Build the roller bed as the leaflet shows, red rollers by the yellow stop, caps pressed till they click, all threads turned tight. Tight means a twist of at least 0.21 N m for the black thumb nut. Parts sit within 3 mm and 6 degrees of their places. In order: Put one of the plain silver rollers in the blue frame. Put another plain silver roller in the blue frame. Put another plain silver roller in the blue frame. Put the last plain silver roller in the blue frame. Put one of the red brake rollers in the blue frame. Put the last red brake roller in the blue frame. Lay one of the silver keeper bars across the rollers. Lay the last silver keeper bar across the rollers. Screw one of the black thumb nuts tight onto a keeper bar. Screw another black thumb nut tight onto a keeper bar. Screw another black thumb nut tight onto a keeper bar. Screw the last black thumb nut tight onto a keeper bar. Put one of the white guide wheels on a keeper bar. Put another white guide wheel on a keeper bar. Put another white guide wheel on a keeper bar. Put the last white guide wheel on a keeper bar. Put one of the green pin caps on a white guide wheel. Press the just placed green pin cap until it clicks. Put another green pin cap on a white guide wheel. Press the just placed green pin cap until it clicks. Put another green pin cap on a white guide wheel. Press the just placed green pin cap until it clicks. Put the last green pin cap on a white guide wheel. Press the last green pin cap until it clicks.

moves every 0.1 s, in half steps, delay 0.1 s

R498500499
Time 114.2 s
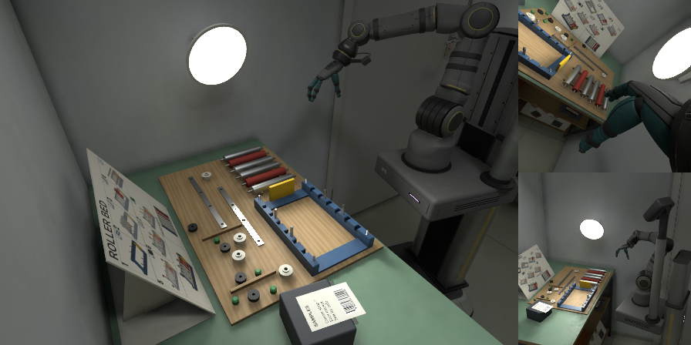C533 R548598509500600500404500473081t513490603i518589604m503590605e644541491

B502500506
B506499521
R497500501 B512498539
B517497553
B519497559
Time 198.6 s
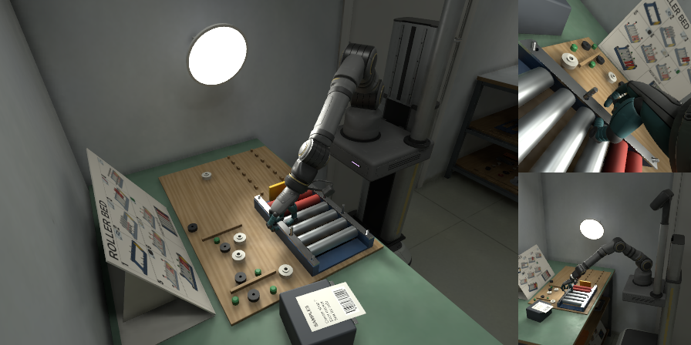C533 R507650408502600499412502452016t514520591i514559592m505537557e563561479

R500422500i500499500m500500504
R499402502m500500503
R499404502m500500502
R499420502
R499450502
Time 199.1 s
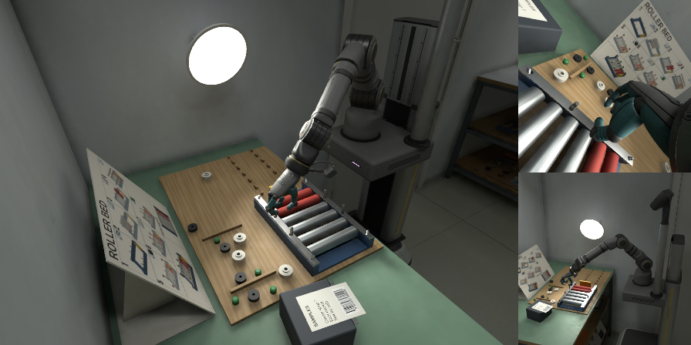C533 R507635407502600498412501452014t514520591i514558592m505537562e563556484

R499474502
R499490502
hold
hold
hold
B501503500
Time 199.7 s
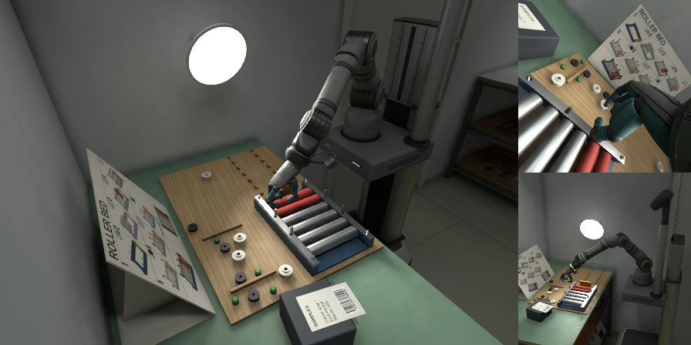C533 R507630408502600499412502452014t514521591i514558592m505537562e564554486

B504513500
B508528500
B513542501
B516552501
B518558501
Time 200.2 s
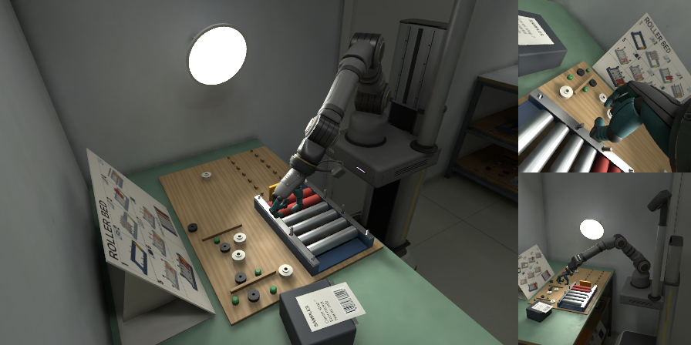C533 R509630395502600499412501452014t514521591i514558592m505537562e566554476

B518560501
B517558501
B515551500
B512540500
B509527500
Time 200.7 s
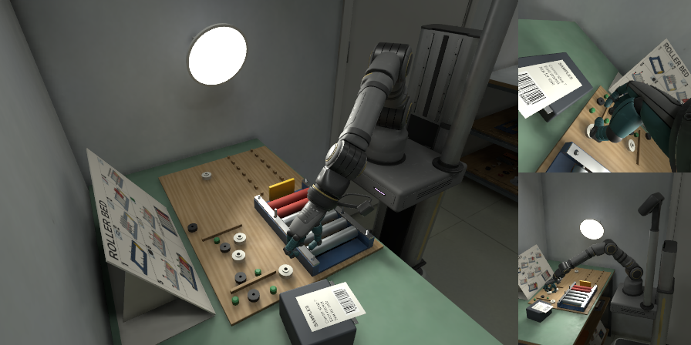C533 R516630365502600499412502452014t514521591i514558592m505537562e572554447

hold
hold
hold
hold
hold
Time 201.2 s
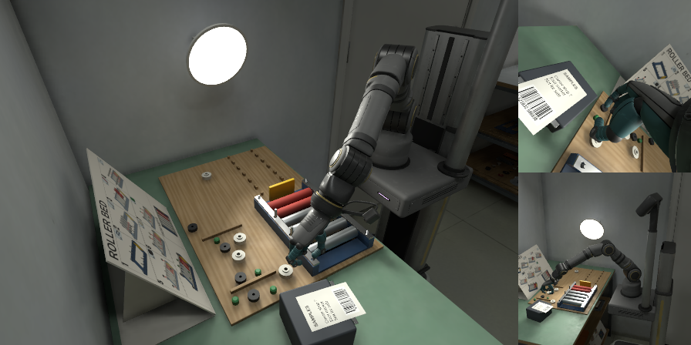C533 R516630361503600499412502452014t514521591i514558592m505537562e573554440

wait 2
Ri500501501
Rt500495507i498507508
Rt500484513i498519513
Rt499474512i499525510
Rt499475505i501520503
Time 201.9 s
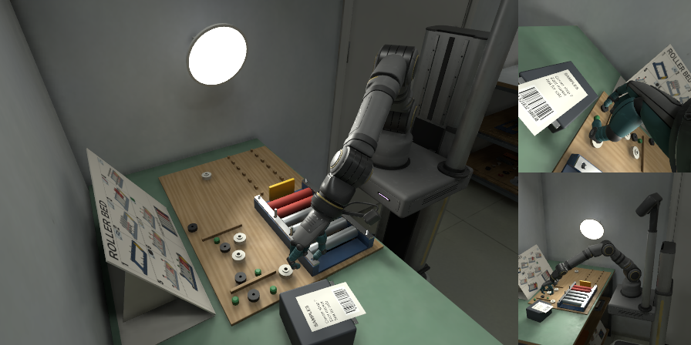C533 R517630361502600499412502452019t514518595i513563598m505537562e573554440

Rt498484500i501510500
Ri500505499
hold
Rt500499500
Ri500501500
R499496502t500504501i500496501
R499490502i500492502
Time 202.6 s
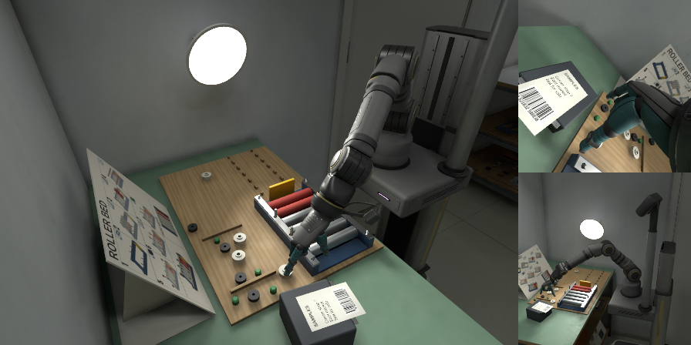C533 R516630361502600499412502452061t512490603i513589604m505537562e573554440

R497484501i500499501
R494482501t500506500i500499499
R486488500500498500500t500506500i500495499
R474502500500496500500t500505500i500493499
R461516501500494500500t500505500
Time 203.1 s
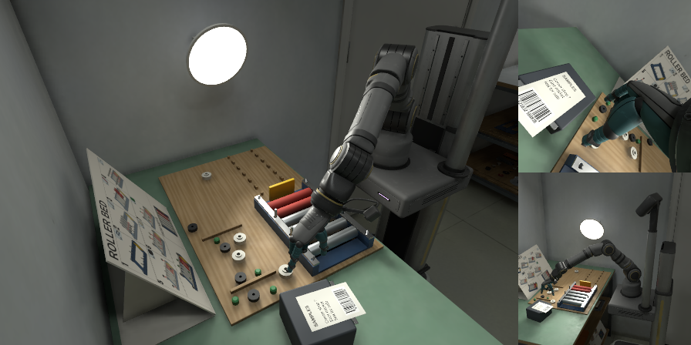C533 R516628361502600499412501452048t513498604i513580607m505537562e573553440

R454526501500492500500t500505500i500500499
R451532502502492501500t500510500i500493500
R450534501501492503500t500502500i500500501
R448534500501492503500t500502500i500496500
R448536500499492502500t500503500i500496500
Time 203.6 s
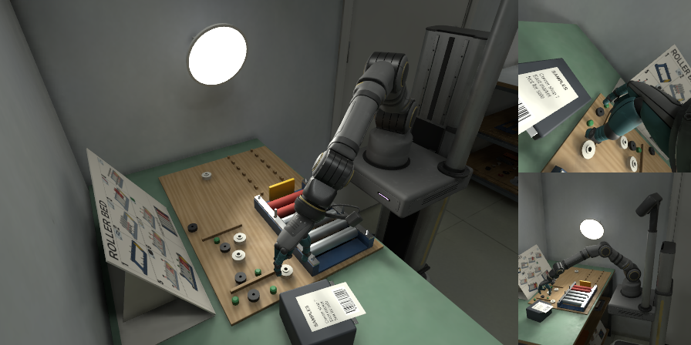C533 R509632361502600500415502448036t513506604i513572605m505537562e567558439

R448534500499492502500i500493499
R448534500499492502500t500504500
R449534498499492502500t500504500i500497500
R451534499499492502500t500504500
R453534498499492502500t500501500i500498500
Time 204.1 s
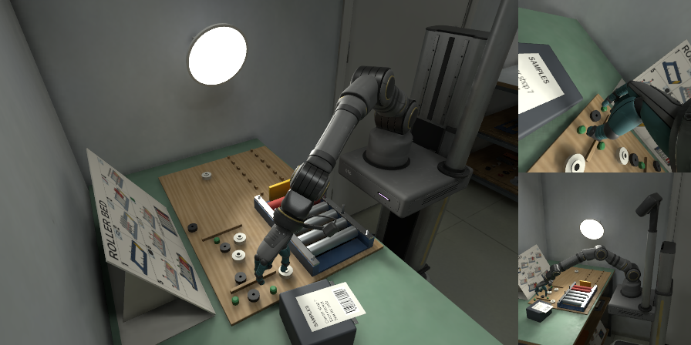C533 R498639360501600500418501443029t512510604i513566605m505537562e560566437

R457532501499492502500t501508499i501490499m500500499
R464530501500492500500t500501500i500499500m500500501
R468534501500494500500t500501500i500502500
R476532501500496500500m500500501
hold
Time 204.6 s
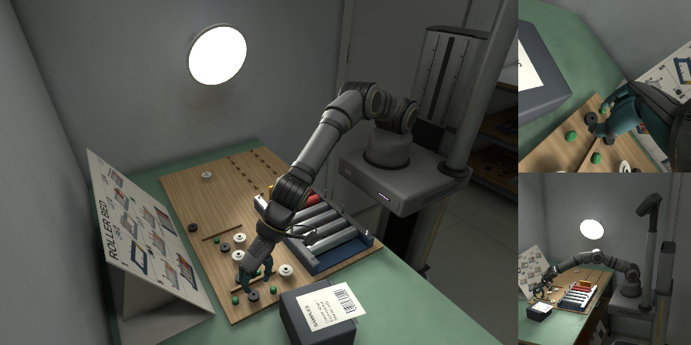C533 R489646360501600500421500439022t513514604i513562605m505537563e554574437

R492510502
hold
hold
hold
R499512502
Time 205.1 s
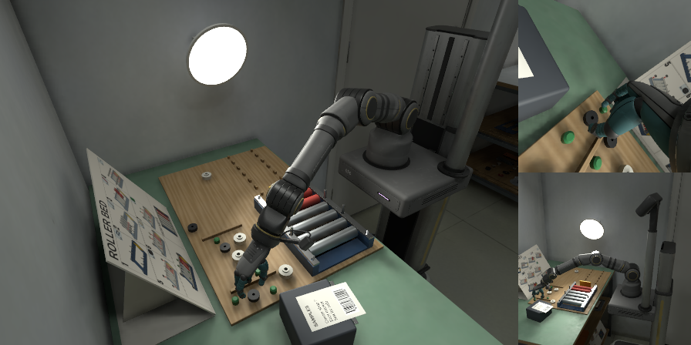C533 R487649360500600500422500438024t513514604i513564605m505537563e552577437

R501524503t500503500i500498500
R502534501t500506500i500496500
R502534501i500496500
R500524500t500505500i500496500
R499512502t500504500i500496500
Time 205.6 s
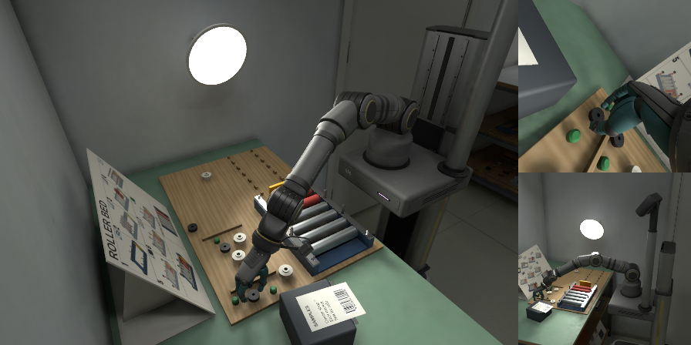C533 R487654360500600500422500438017t513519604i513561605m505537563e552579436

Rt500504500i500496500
Rt500499500i500496500
Rt500503499i500497499m500500499
Rt500508498i501492498m500500497
R503486502t501514497i502489497
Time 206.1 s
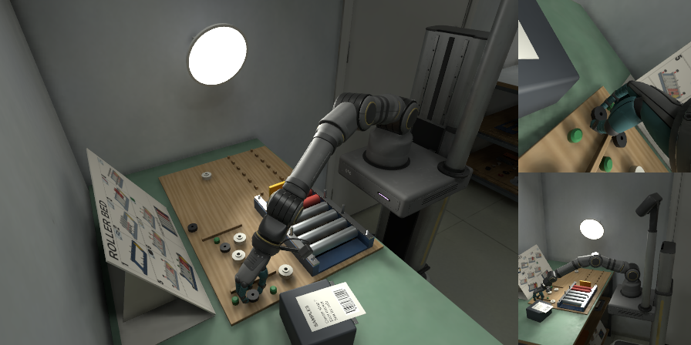C533 R487655360500600500422500438014t513520604i513558605m505537563e552580436

R507462504t501513497i502489497m500500497
R526440515t501513497i501488497m500500497
R559432531i501487497
R591440547m500500497
R615452562
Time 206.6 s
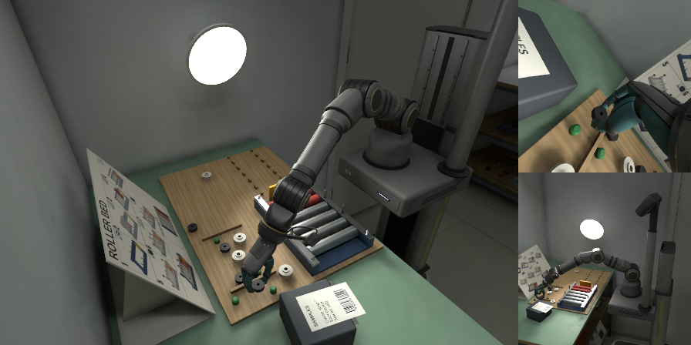C533 R493647362500600499422500438011t513523604i513557605m506537558e555572438

R624464570502500501500
R627470573m500500498
R615480565
R594494554501500498500
R564504537t502513496m500501498
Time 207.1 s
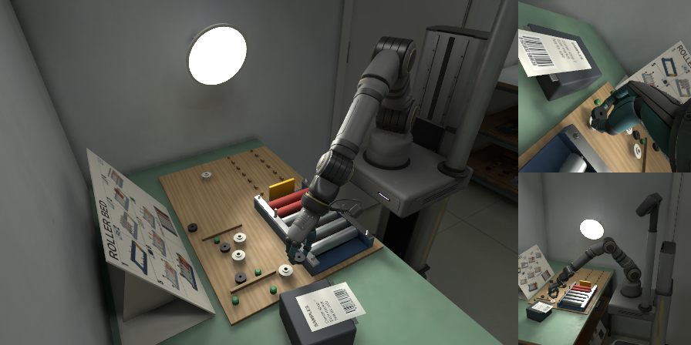C533 R514641374499600499422499438012t513523604i513557605m506537555e573551445

R536506521
hold
hold
hold
hold
hold
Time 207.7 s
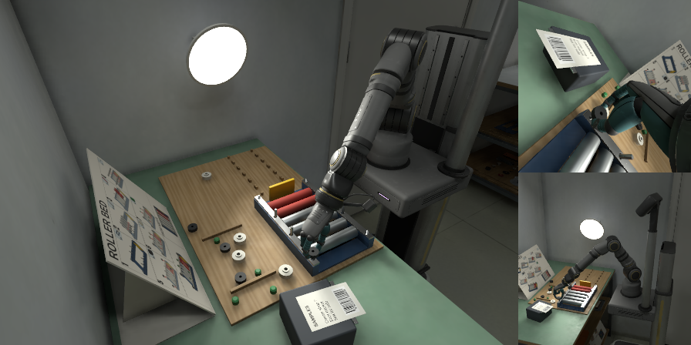C533 R523641378500600500422500438012t513523604i513557605m506538553e579547447

R501502503
R503506502
R503510502
R502512501
R499514502
R499516502
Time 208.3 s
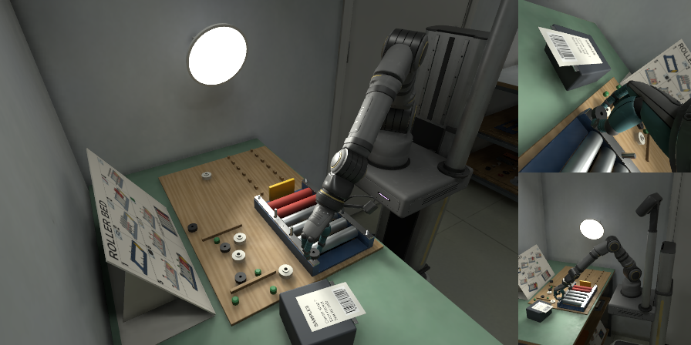C533 R523643378500600500422500438012t513523604i513557605m506538553e579547446

R499512502
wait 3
Rt501506499i501494499
Rt499500500i500499500
Rt500499500i500501500
R499502502t500499500i500502500
R508500505t500498500i500502500
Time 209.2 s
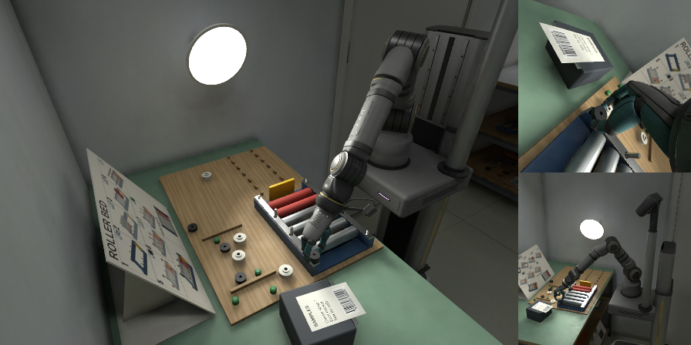C533 R523645378500600500422500438014t513521604i513558606m506538553e579548445

R514496511t500497500i500503500
R514494530t500496500i500503500
R506496549i500501500
R507496555
R515498548i500494499
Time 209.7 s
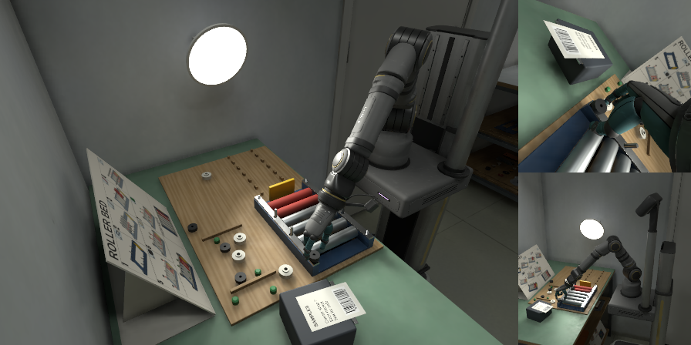C533 R525644383500600500422500438024t513517604i513569606m506538553e581546447

R527498517i501492499
R532498487
R529500459i500499500m500499503
R522500440i500502500
R506500435i501506501
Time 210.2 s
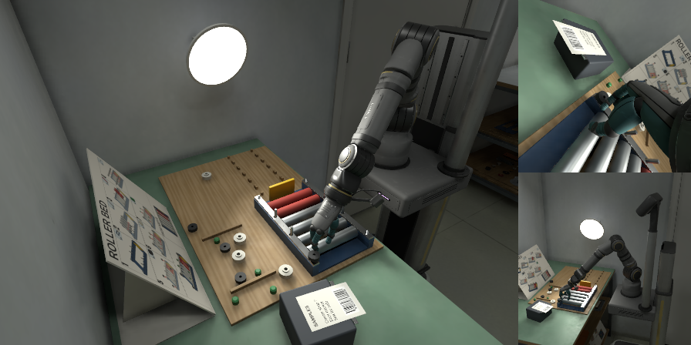C533 R530644385500600500421500438017t513516604i513555604m506537554e585544448

R486502448i500511502
R469502482i500512502m500500501
R462500514i500506501m500500502
R470498543i499500500m500500504
R479498558m500500504
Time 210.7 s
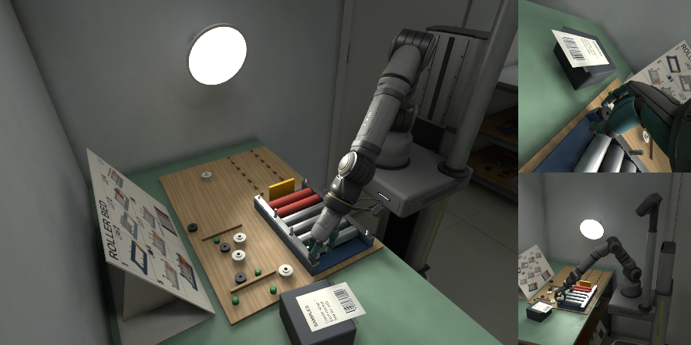C533 R527644378500600500422500438022t513517604i513565606m506537557e583547444

R493498562i499496499
R510498551i500491499
R527498520i501490499
R534500488i500496500m500500501
R529500459i500501500
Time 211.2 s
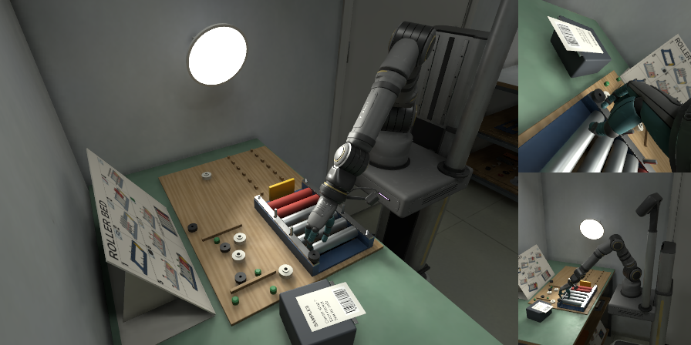C533 R527644387500600500422499438020t513516604i513561605m506537560e584544449

R519500441m500500501
R504500436i501506501
R486502448i500511502
R469502482i499513502
R464500515i499507501
